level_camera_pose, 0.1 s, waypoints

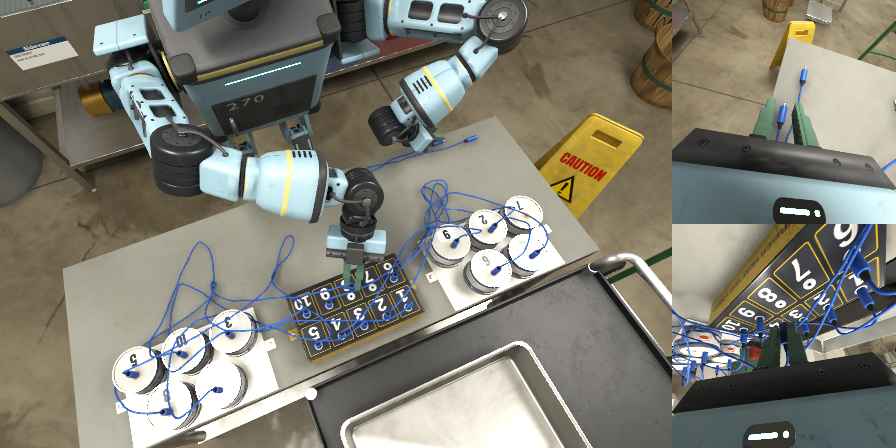R 24 761 238, -7 83 -56, 99 0 -12, 12. L 264 827 680, 74 57 36, 44 -1 -90, 25. Base. Camera 876, -1 90 44, 100 1 0
R506690309493583444599500488012 L566707420574557536544499410025 B500500500

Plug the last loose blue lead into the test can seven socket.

R506693309493583444599500488000 L567711420574557536545499410025 B501500500
